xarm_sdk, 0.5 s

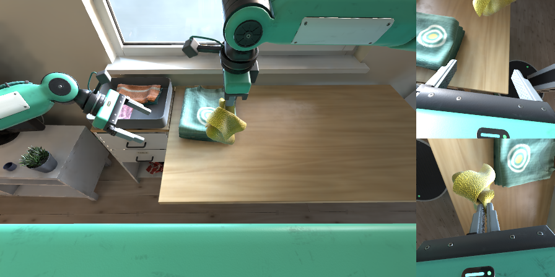R 475 -55 1147, 21 0 -98, 98 2 21, 5. L 480 203 1040, 0 -76 -65, -100 -1 0, 103. Base. Head 0 54. Camera 128 1 1460, 58 0 -81, 0 -100 0
right.set_servo_cartesian([475.4, -55.4, 1146.6, 168.1, 0.2, 91.1])
right.set_gripper_position(40)
left.set_servo_cartesian([480.2, 202.6, 1039.8, 179.7, -49.4, -89.4])
left.set_gripper_position(795)
base.move(0.0, 0.0, 0.0)
head.move(0.0, 54.3)

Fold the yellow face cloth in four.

right.set_servo_cartesian([476.2, -56.8, 1150.0, 167.8, 0.3, 90.7])
right.set_gripper_position(53)
left.set_servo_cartesian([480.3, 201.4, 1040.2, 179.8, -49.7, -89.4])
base.move(0.0, 0.2, 0.0)
